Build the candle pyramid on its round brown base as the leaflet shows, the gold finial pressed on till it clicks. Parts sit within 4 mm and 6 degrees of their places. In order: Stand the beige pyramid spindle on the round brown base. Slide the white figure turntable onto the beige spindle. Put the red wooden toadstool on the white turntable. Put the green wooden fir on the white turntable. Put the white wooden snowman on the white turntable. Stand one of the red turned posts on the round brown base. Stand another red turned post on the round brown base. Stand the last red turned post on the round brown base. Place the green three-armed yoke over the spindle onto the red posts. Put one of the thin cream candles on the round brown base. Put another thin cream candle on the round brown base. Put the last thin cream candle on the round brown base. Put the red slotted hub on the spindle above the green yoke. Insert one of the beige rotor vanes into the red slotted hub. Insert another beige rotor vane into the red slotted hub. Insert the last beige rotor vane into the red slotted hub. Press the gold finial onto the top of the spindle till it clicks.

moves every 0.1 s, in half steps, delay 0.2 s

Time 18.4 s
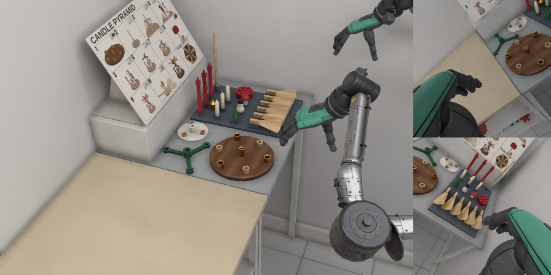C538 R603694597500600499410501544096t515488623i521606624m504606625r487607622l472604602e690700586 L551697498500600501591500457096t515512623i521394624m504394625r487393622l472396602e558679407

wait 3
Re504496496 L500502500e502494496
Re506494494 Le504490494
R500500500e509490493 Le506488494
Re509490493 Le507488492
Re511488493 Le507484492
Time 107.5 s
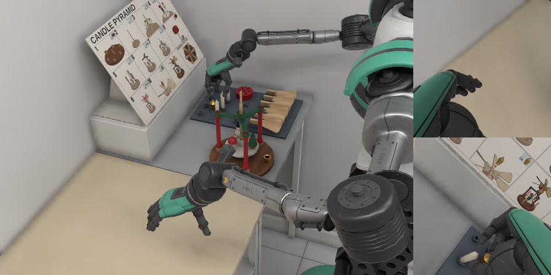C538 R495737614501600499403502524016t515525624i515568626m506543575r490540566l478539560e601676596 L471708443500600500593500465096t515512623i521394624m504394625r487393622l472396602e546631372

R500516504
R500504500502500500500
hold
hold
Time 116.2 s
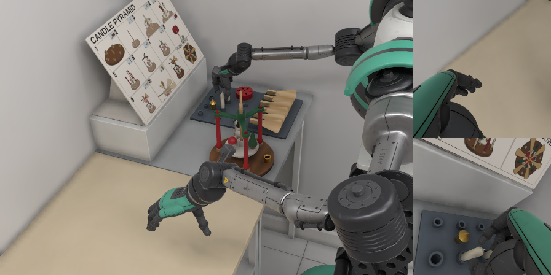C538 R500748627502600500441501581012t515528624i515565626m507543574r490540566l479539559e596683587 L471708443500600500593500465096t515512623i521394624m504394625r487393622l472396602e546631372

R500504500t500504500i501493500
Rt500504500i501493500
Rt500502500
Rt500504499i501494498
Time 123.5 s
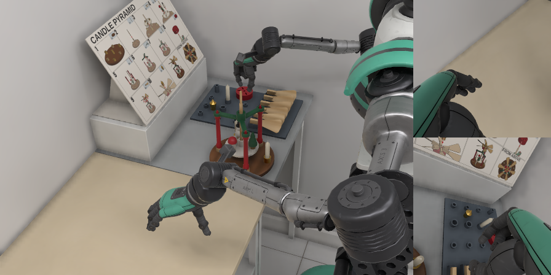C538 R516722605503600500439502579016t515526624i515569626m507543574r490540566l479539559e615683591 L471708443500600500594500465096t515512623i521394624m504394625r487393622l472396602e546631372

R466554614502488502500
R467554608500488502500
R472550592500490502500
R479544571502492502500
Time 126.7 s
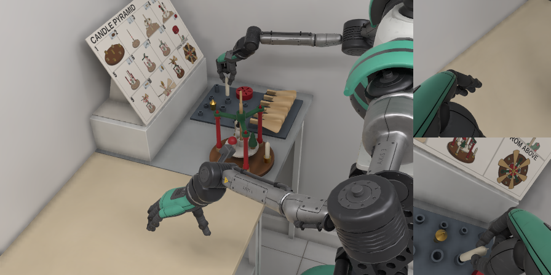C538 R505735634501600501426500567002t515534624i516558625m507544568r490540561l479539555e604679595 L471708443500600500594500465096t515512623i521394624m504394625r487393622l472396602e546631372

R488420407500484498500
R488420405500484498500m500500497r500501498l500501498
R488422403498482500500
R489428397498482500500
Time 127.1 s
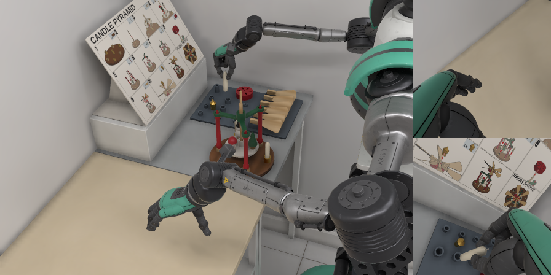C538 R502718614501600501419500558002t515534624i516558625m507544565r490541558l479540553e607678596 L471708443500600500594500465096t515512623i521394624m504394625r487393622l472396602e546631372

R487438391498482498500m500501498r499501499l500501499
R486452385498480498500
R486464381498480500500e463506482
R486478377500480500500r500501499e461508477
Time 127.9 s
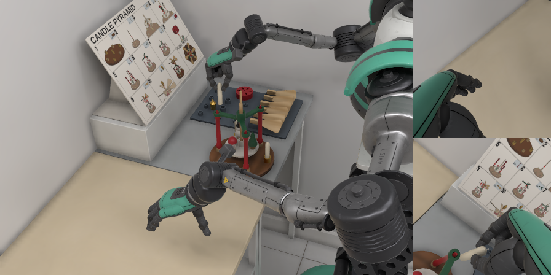C538 R496703564501600501405500532003t515534624i516558625m507545562r490542556l478541551e594682587 L471708443500600500593500465096t515512623i521394624m504394625r487393622l472396602e546631372

R494578439500490500500
R498592464498494500500
R499598482
R500598496
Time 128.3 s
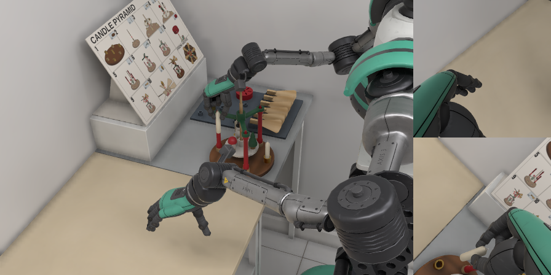C538 R494719550501600501403501525003t515534624i516558625m507545562r490542556l478541551e593688580 L471708443500600500593500465096t515512623i521394624m504394625r487393622l472396602e546631372

R500590500
R500568500e510506495
R500542502
R502520504
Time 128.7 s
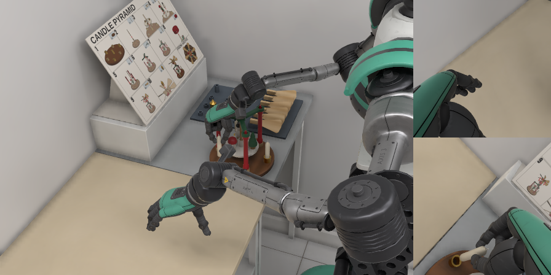C538 R495739549501600501403501524003t515534624i516558625m507545562r490542556l478541551e596691577 L471708443500600500594500465096t515512623i521394624m504394625r487393622l472396602e546631372

hold
hold
R500498500
hold
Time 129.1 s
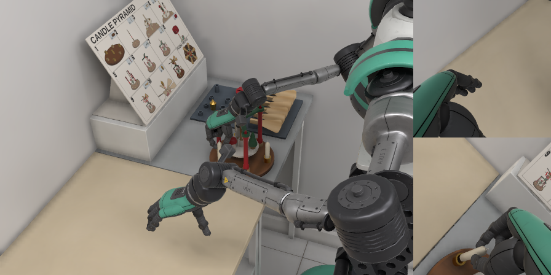C538 R495741549501600501403501524003t515534624i516558625m507545562r490542556l478541551e597691577 L471708443500600500594500465096t515512623i521394624m504394625r487393622l472396602e546631372

hold
R500500500
R502504500
R502508500
R502510500
R500512500
R500512500
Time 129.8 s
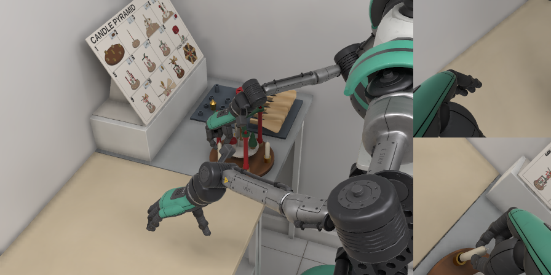C538 R495742549501600501403501524003t515534624i516558625m507545562r490542556l478541551e597691577 L471708443500600500593500465096t515512623i521394624m504394625r487393622l472396602e546631372

R500510500502500498500
R500510500
R500510500
R500512500
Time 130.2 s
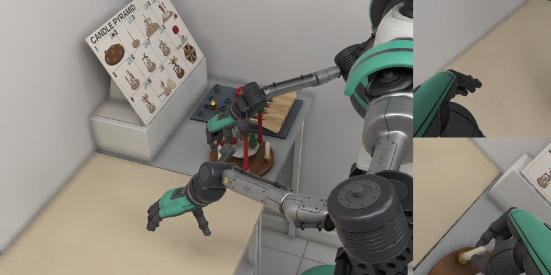C538 R495745549502600502403501524003t515534624i516558625m507545562r490542556l478541551e597691576 L471708443500600500593500465096t515512623i521394624m504394625r487393622l472396602e546631372

R500510500
R500506500
hold
hold
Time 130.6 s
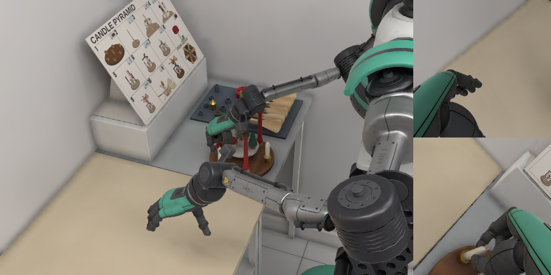C538 R495747549502600502403501524003t515534624i516558625m507545562r490542556l478541551e597692575 L471708443500600500593500465096t515512623i521394624m504394625r487393622l472396602e546631372

R500500500t501507498i501493498
Rt500501500i500499500
R500498500t500499500i500501500
Rt500498500i500501500
Rt500498500i500502500
R500496500t500498500i500502500
R500484500t500495500i499506500m500499503r500499502l500499501
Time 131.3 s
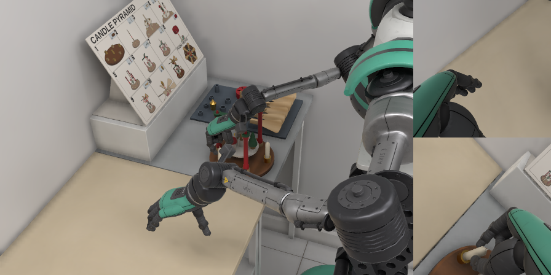C538 R495747549502600502403501524006t515532624i516560626m507545562r490542556l478541551e597692575 L471708443500600500593500465096t515512623i521394624m504394625r487393622l472396602e546631372

R500468500t500496500m500499504r500499504l500499503
R500442502m500499508r500497505l501497504
R498422506m500500505r500499506l501499505
R497414518498504500500i500501500m500500504
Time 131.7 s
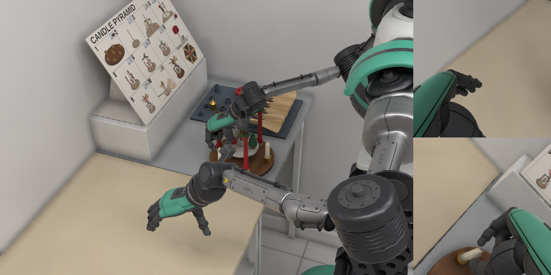C538 R495737549501600502403501524012t515528624i515566626m507544568r490540560l478539554e597691577 L471708443500600500593500465096t515512623i521394624m504394625r487393622l472396602e546631372

R494418532496508500500t500498500i500502500m500500502r500501503l500500503
R488430557496512502500t500493500i500507500m499500502r500500502
R482444583496518502500t500487500i500512500m499500502r500500502l500500502e494476532
R479468605492522503500t500483500i500516500m500500502
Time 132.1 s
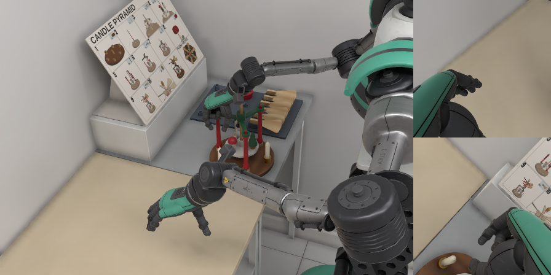C538 R493721559500600499405500532019t515524624i515570626m506544571r490540564l478539558e595688581 L471708442500600500593500465096t515512623i521394624m504394625r487393622l472396602e546631372

R478490621490526503500t500482500i500518500m500500502r500500501
R482506627492528505500t500484500i500515500m500500502
R487512627492530505500t500490500
R500520624492530505500
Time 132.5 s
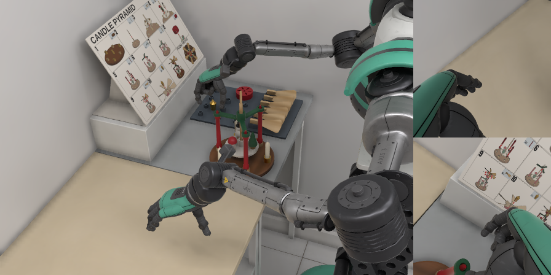C538 R489719581497600493412501547047t515505625i515589626m506544574r490540566l478539559e595683587 L471708443500600500593500465096t515512623i521394624m504394625r487393622l472396602e546631372

R512526623493530508500
R528534618493530508500
R542538615493530508500e539494519
R555542608493530508500
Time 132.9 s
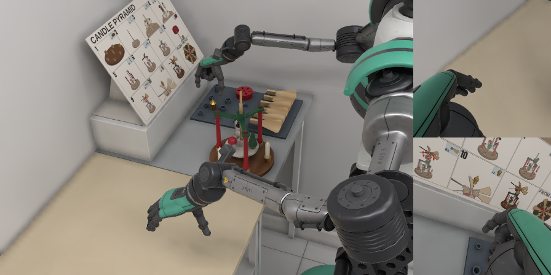C538 R491725608491599488425501566053t515500624i515593626m506544574r490540566l478539559e599682590 L471708443500600500593500465096t515512623i521394624m504394625r487393622l472396602e546631372

R565546601493528508500
R574550593495528508500
R576550589495526508500
R576550587495526508500
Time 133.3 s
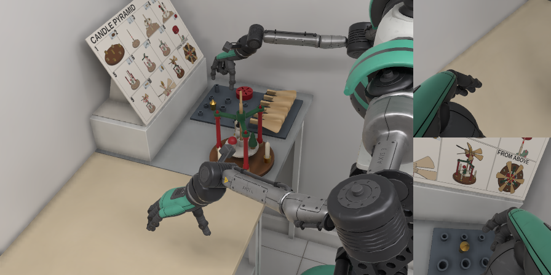C538 R505735630482597486441501580053t515500624i515593626m506544574r490540566l478539559e610681593 L471708443500600500593500465096t515512623i521394624m504394625r487393622l472396602e546630372

R571550583495524508500
R554556564498518506500
R535560540500512502500
R519552519500508500500
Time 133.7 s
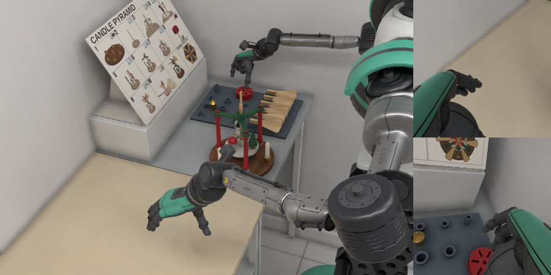C538 R519746647475596486455501589053t515500624i515593626m506544574r490540566l478539559e616682593 L471708443500600500593500465096t515512623i521394624m504394625r487393622l472396602e546630372

R506538506
R500518500
hold
hold
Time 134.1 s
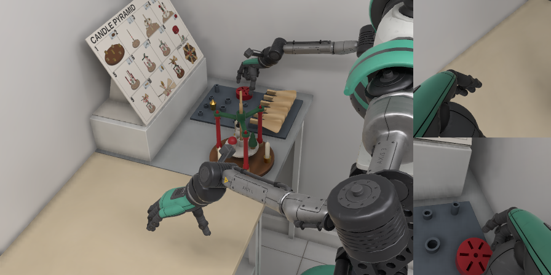C538 R522755650474596487458501591053t515500624i515593626m506544574r490540566l478539559e614683591 L471708443500600500594500465096t515512623i521394624m504394625r487393622l472396602e546630372

R500500500
R500502500
R500508500
R500514500
R500518500
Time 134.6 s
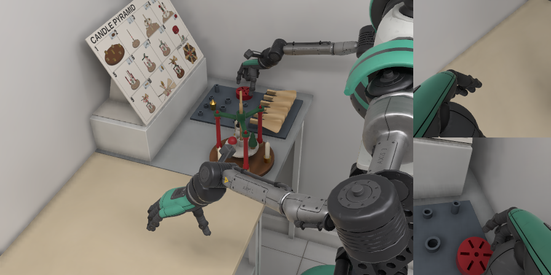C538 R522755649474596487458501591053t515500624i515593626m506544574r490540566l478539559e614684591 L471708443500600500593500465096t515512623i521394624m504394625r487393622l472396602e546630372

R502518500t501502500i500499500
R500512500t501505500i500497500
R500506500t500505500
R500504500t500505500i500497500
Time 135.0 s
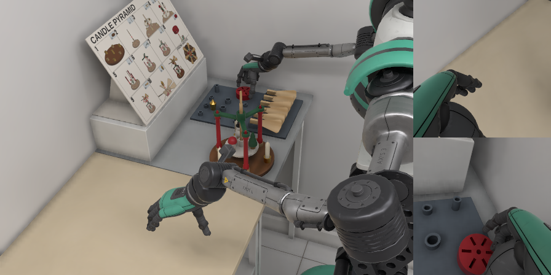C538 R522759649474596487458501591052t515501624i515592626m506544574r490540566l478539559e612684590 L471708443500600500593500465096t515512623i521394624m504394625r487393622l472396602e546630372

R500504500t500504500i500497500
R500502500t500504500i500497500
Rt500504500i500497500
Rt500504500i500496500
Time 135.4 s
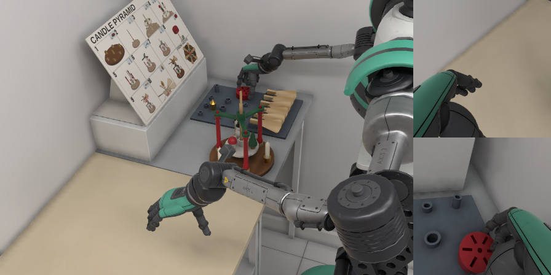C538 R522760649474596487458501591044t515507624i515588626m506544574r490540566l478539559e612684590 L471708443500600500593500465096t515512623i521394624m504394625r487393622l472396602e546630372

Rt500504500
Rt500499500i500496500
R500500500t500504500m500500499
R500498500t500509500i500491500m500500497r500500498l501500498
R500486498t501516499i501487499r500500497
R500468494500498500500m500500497l501501497
R498446476500496500500i501486499m500500497r500500497e537490515
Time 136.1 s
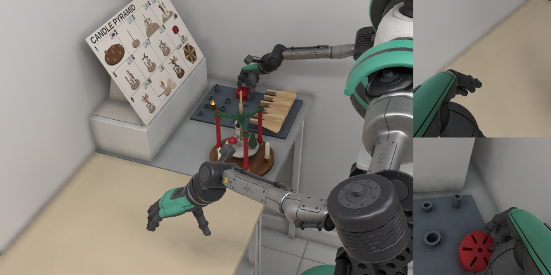C538 R522760649474596487458501591039t515510625i515584626m506544572r490540565l479539558e612684590 L471708443500600500593500465096t515512623i521394624m504394625r487393622l472396602e546630372

R497428454500494500500t501515498m500500497r500500497l500500498
R494414433500492500500t500515498m500500497l500500498
R493404421498490500500m500500497r500500497l500500498
R493400417498490500500
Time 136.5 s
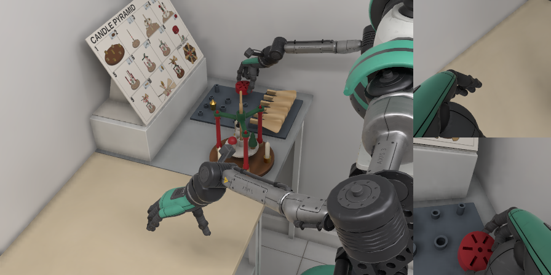C538 R521744641474596487455500589038t515511624i515584626m506544568r490540561l479540555e622682593 L471708443500600500594500465096t515512623i521394624m504394625r487393622l472396602e546631372

R491402417498490500500m500500497r500501497l500501498
R491404417498488500500
R491404417498488500500m500500497l500501498
R492410409498488500500m500501498r500501498
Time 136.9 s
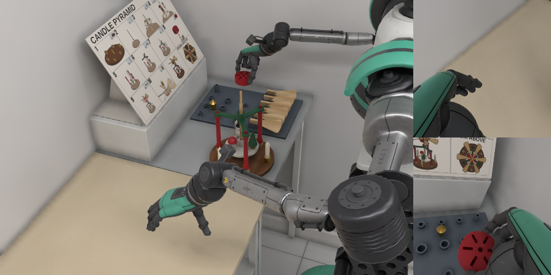C538 R519725625475596485449500586038t515511624i515584626m506544565r490541558l479541553e628679594 L471708443500600500594500465096t515512623i521394624m504394625r487393622l472396602e546631372

R492416403498488500500e491490511
R491426397498486500500
R489436391498486500500r499502499l500501499
R488446385500486500500
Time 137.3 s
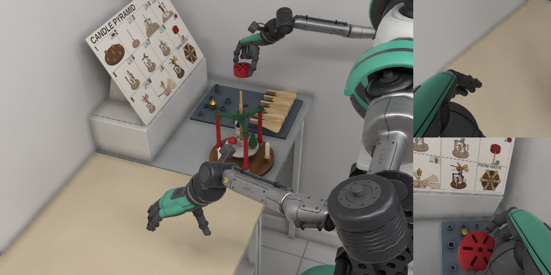C538 R517705603476595482441500581038t515511624i515584626m506545563r490542556l478541551e627678596 L471708443500600500594500465096t515512623i521394624m504394625r487393622l472396602e546631372

R488454383500484500500
R488460383498484500500
R489468389498486498500
R492478411498490500500
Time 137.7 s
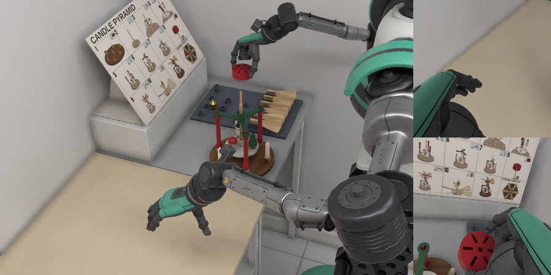C538 R515695581477595480434500575038t515511624i515584626m506545563r490543555l478542551e617682593 L471708443500600500593500465096t515512623i521394624m504394625r487393622l472396602e546631372

R494488437500492500500
R498506466500494500500
R499518488
R500516498
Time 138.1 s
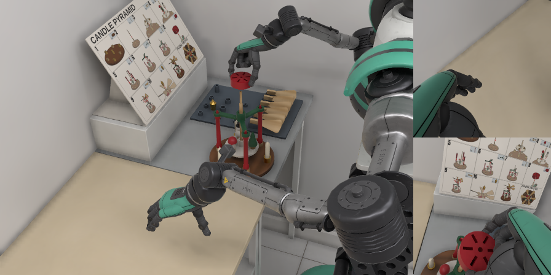C538 R513691563479596479429500570038t515511624i515584626m506545563r490543555l478542550e610685590 L471708442500600500594500465096t515512623i521394624m504394625r487393622l472396602e546631372

R500506500498500500500
R500500500
hold
hold
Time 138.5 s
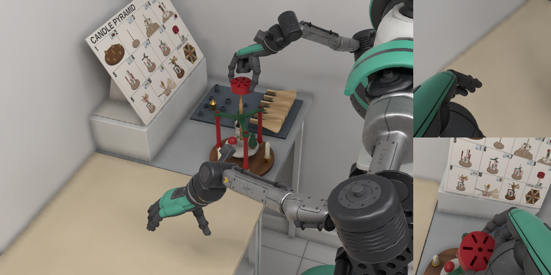C538 R513694562479595478428501570038t515511624i515584626m506545563r490543555l478542550e611685589 L471708443500600500593500465096t515512623i521394624m504394625r487393622l472396602e546631372

hold
R500500500502500500500
R496504500504498498500
R496508498
R498510498
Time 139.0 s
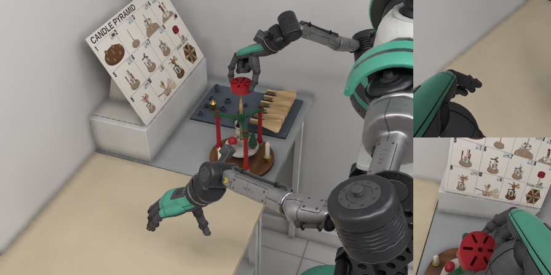C538 R513694562480596479428500569038t515511624i515584626m506545563r490543555l478542550e610685589 L471708443500600500594500465096t515512623i521394624m504394625r487393622l472396602e546631372

R500510500
R500510500e504496504
R500510500
R500510500
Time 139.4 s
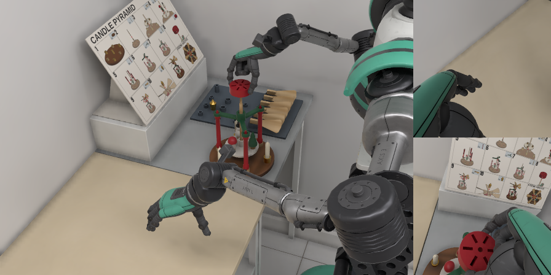C538 R512697562480596479427500569038t515511624i515584626m506545563r490543555l478542550e611685589 L471708443500600500594500465096t515512623i521394624m504394625r487393622l472396602e546631372

R500512500
R500512500
R502510500
R502510500
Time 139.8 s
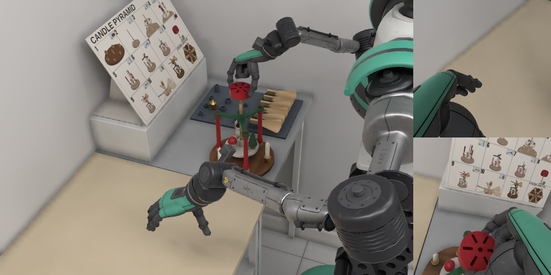C538 R512699562480596479428500569038t515511624i515584626m506545563r490543555l478542550e612685589 L471708443500600500594500465096t515512623i521394624m504394625r487393622l472396602e546631372

R500510500
R500510500
R500510500
R500512500
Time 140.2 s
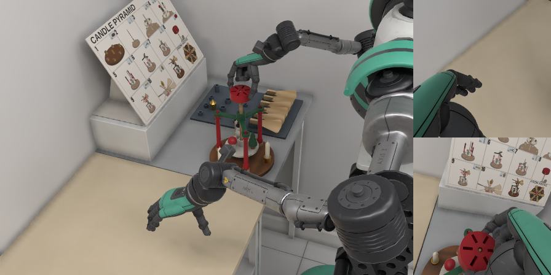C538 R512701562480596479428500569038t515511624i515584626m506545563r490543555l478542550e613686589 L471708443500600500593500465096t515512623i521394624m504394625r487393622l472396602e546631372

R500512500
R500510500
R500510500
R500510500
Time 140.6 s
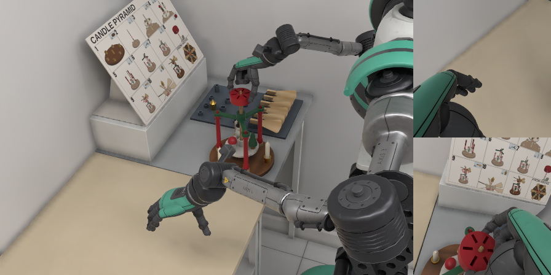C538 R512704562480596479428500569038t515511624i515584626m506545563r490543555l478542550e614686589 L471708443500600500593500465096t515512623i521394624m504394625r487393622l472396602e546631372

R500510500
R500508500
R502506500
hold
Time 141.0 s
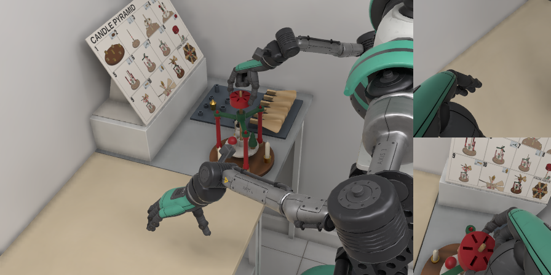C538 R512707562480596480427500569038t515511624i515584626m506545563r490543555l478542550e615686588 L471708443500600500593500465096t515512623i521394624m504394625r487393622l472396602e546631372

hold
hold
R500500502t500507500i500493500
R498498502t499500500i500499500
Rt500499500i500501500
